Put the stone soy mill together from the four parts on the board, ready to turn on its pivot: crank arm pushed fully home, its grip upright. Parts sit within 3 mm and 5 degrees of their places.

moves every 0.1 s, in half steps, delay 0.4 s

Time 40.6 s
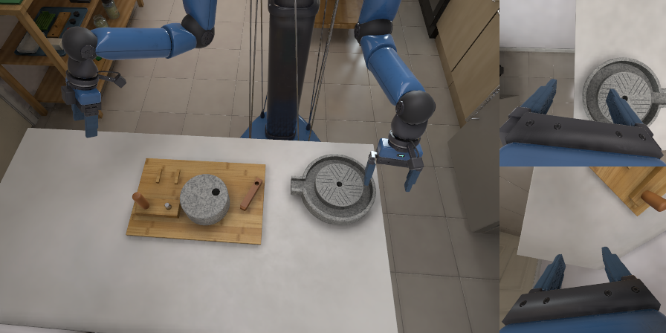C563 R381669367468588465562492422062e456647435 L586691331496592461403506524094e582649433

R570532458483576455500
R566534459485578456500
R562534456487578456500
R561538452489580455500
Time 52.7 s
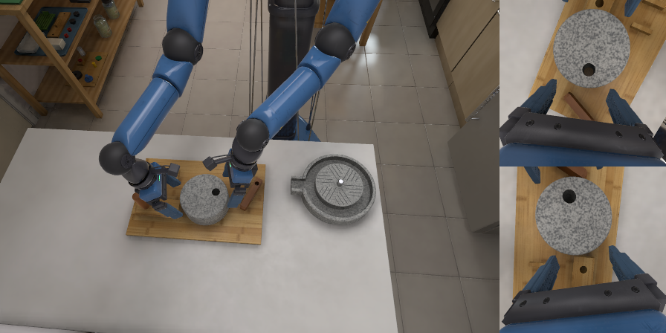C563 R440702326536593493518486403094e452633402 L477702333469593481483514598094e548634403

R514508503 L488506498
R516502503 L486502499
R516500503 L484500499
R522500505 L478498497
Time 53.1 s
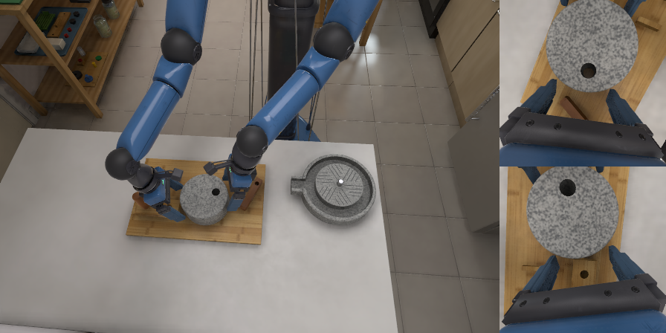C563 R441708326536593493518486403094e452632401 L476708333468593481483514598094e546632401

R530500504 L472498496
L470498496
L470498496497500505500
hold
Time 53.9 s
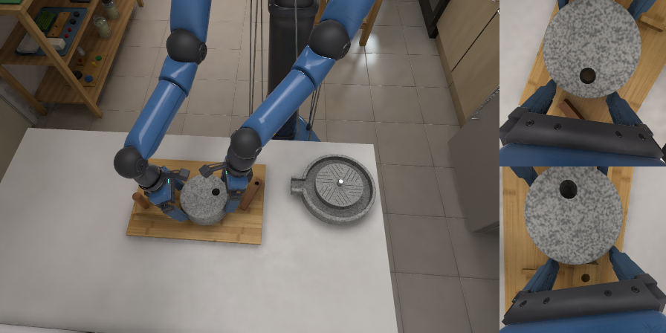C563 R443709327532595492518486403094e454634403 L474709332472594482483513598094e542629399

R529468506 L468450495
R531454507 L470434496
R537448510 L476428499
R557446512500502490500 L496426499495506513500
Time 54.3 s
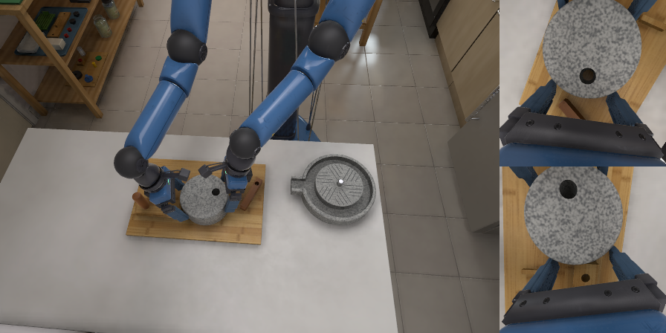C563 R443709327532595492518486403094e455635404 L474709332473595482483513598094e543630399

R579446515501506488500 L519428498495510513500
R599452517501510488500 L539438498495512513500
R611458517500512490500 L550446496497514514500
R617466519500514490500 L556456497497516514500
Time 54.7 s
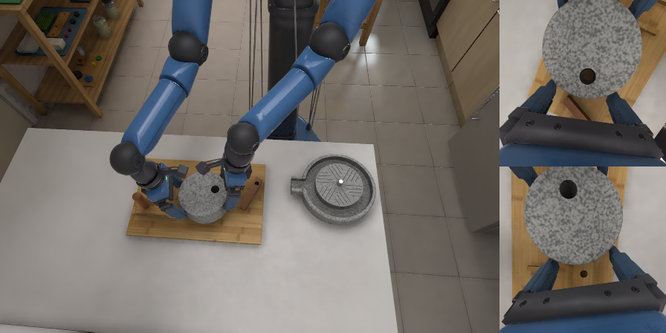C563 R443702327531595493518486403094e455636405 L475702332474595483482513598094e544631401

R617468519499514487500 L557460500497516514500
R616472520497514487500 L555466501497518514500
R617472519497514487500 L555468501497518514500
R619474519497514487500 L556472504497518514500
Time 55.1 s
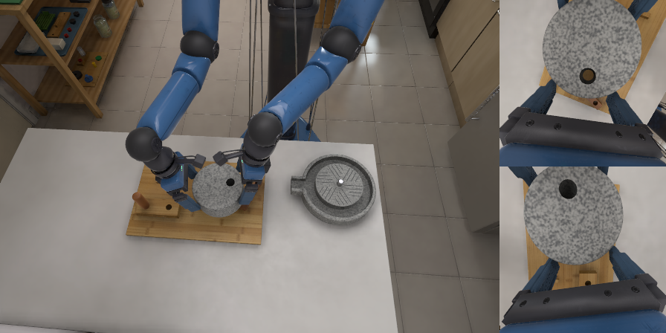C563 R454694329531595491512487402094e463641412 L486694333474595484489513598094e554638405

R619474517497516487500 L556474504499518514500
R619474515497516487500 L556476504499520512500
R620474513495516487500 L556478504499520512500
R620474513495516487500 L556482506499518512500
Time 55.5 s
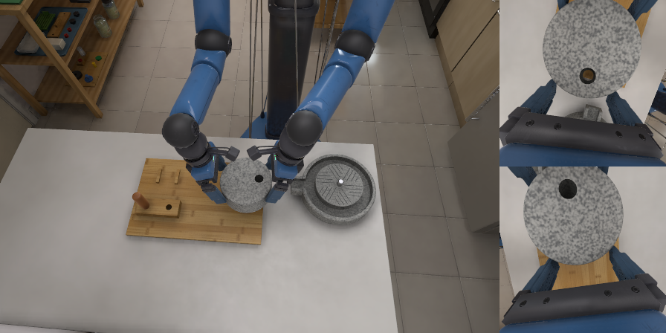C563 R476689333528595487498487401094e470644420 L508689332471595488502513599094e564642409

R620474513493514486500 L558484508499518512500
R620474513493514486500 L557486510501518513500
R620476511493514486500 L557488510501518513500
R621476509493514486500 L557490510502518511500
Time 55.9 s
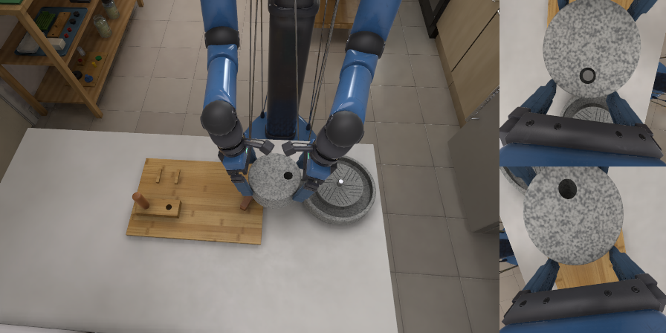C563 R493687336526595484486488402094e476646425 L525687332469595492514513598094e571644411

R619478507493512486500 L559492512502516511500
R618480504491510486500 L556496514502514511500
R612482503491510486500 L550498515504514511500
R596482502491506486500 L537500516504510511500
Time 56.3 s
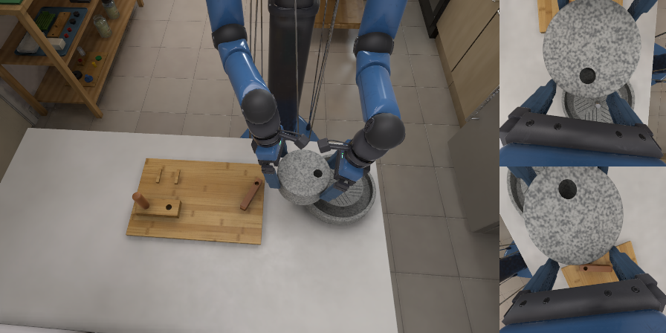C563 R515686341523595480471487405094e480647428 L546686332468595496529513595094e577645412

R580484497491504486500 L523504517504508511500
R564490495 L507508516
R549490492 L495508515504502509500
R539484490 L485502515
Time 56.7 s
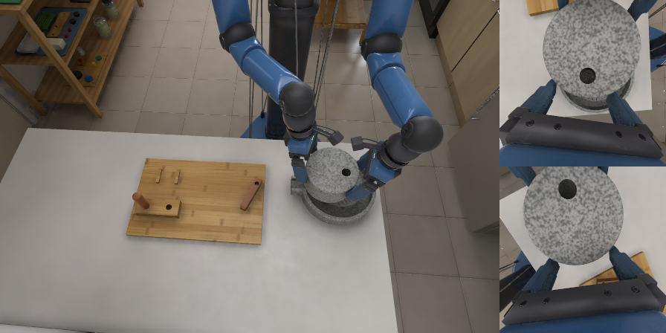C563 R534687344521595478461487409094e486646427 L564687331468595499539514591094e582645411

hold
L474492515
L474492515
R529476490
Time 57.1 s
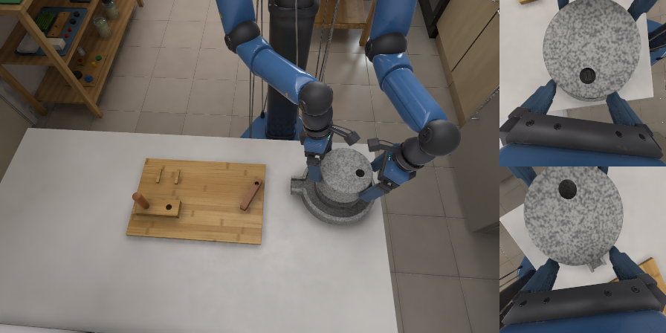C563 R543690345520595477458487410094e489645427 L572690332467595501542514590094e584645411

R529480490 L474496515
R531484490 L476500515
R531488490 L476504515
R529492488 L474508515
R529494488 L474512515
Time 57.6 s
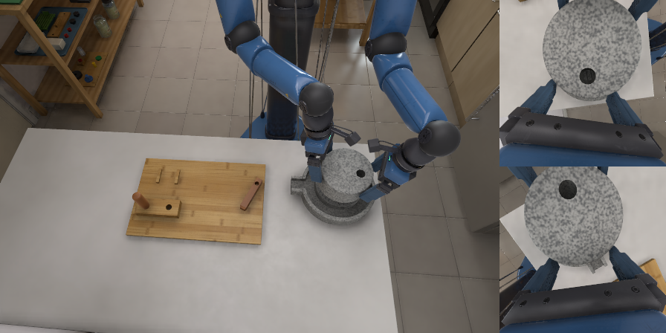C563 R543690346520595477458487410094e489645427 L572690332468595500541514590094e584645411

R529494490 L474512515
R529492488 L474510515
R529492488 L474508515
R529490488 L474506515
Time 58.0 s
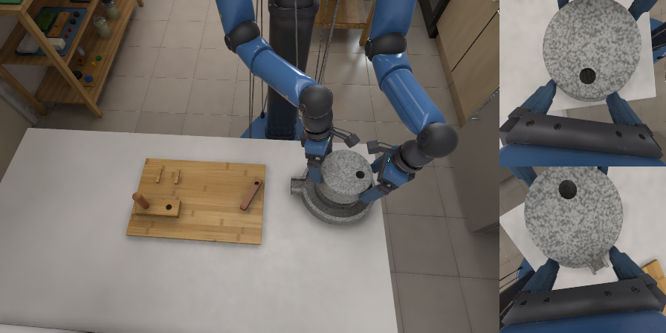C563 R543693346520595477458487410094e489646427 L573693332468595500542514590094e584645412

R527486489 L474504515
R524488491 L477504513
R520492492 L481508510
R511492496 L491508506
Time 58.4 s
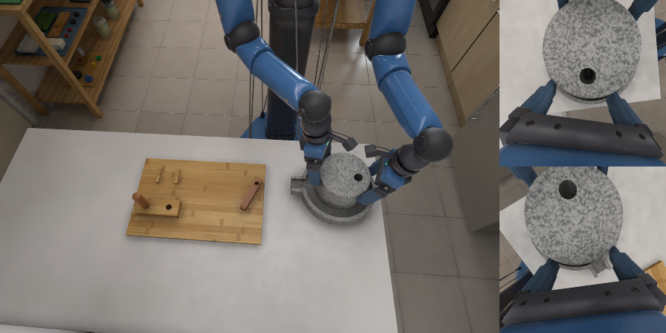C563 R543697346520595477458487410094e488646427 L573697332468595500542514590094e584645412

R502492500 L502508502
R491490506 L513506499
R484492509 L520500494
R488496508
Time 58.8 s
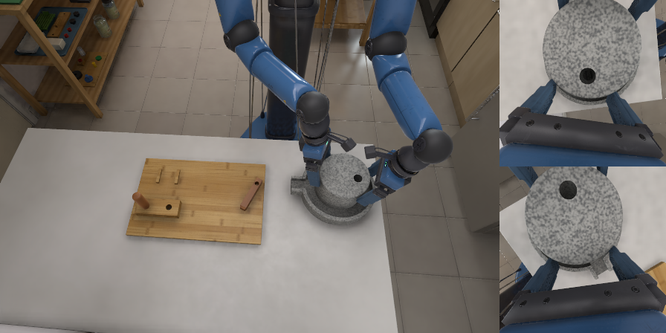C563 R543698346522595476458487410094e488646427 L573698332467594501542514590094e584644411

R495498503 L504496499
hold
hold
hold
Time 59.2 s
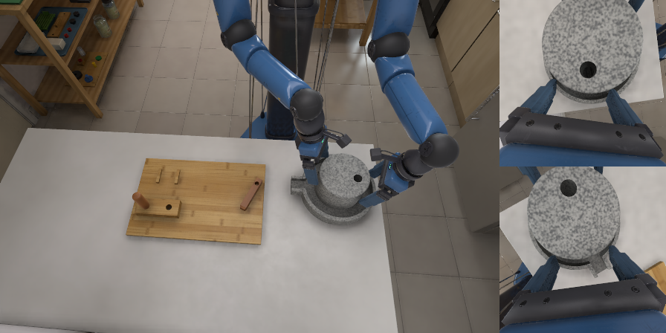C563 R542697347526593474458486410094e486647431 L575699331464593502541514590094e586644409

hold
R495478503500500500460 L504478499
R487458505500498502460 L513456497500498500500
R467458503496488509460 L528450494502484498500
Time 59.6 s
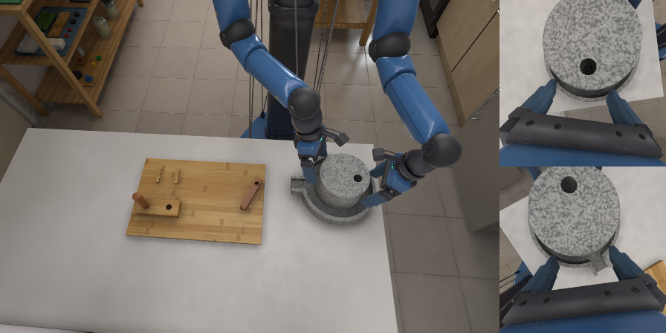C563 R541697347526593474459486410094e485647431 L576699331464593502541514590094e586644409

R447468497492474517460 L542456493507466497500
R440488492491462525500 L555482493509452498500
R439508489490454529500 L558514496509444498500
R443518488489450530500 L558530498510440500500
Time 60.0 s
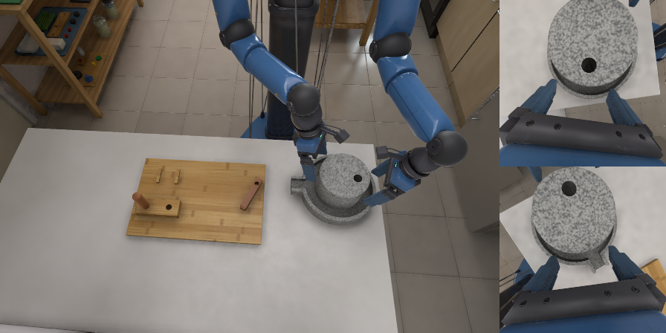C563 R540692347526593474459486410085e485647432 L577694331464593502541514590094e586643408

R447518489491448533500 L556534497508440500500
R449518489493448533500 L551534501508444500500
R449518489495448534500 L547532502506450501500
R451520490495448534500 L539526500504464503500
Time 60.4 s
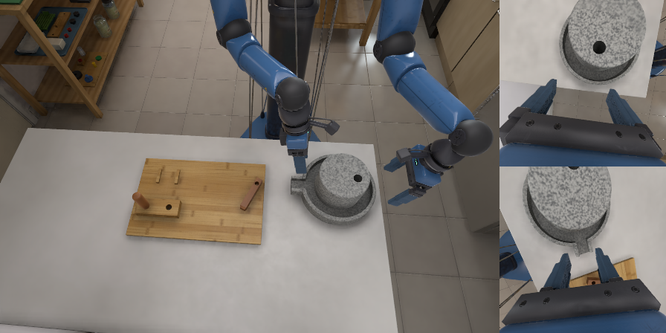C563 R529689346518594473483476404047e482648433 L586690329465594496514509599094e589644409

R451522490497448532500 L531518500502478500500
R447524491501448533500 L516508499500490500500
R445526488503450533500 L504502501500498500500
R445528488504454531500
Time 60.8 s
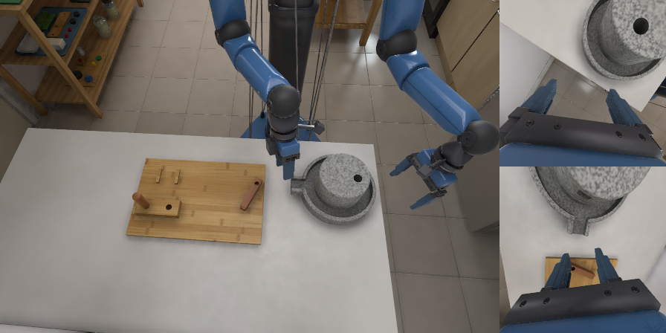C563 R516694343504596472534472410045e481648433 L600698329468594487465502594094e592644412

R449528489504460528500
R461526492502472521500
R475522495501484513500
R488514499 L500500500
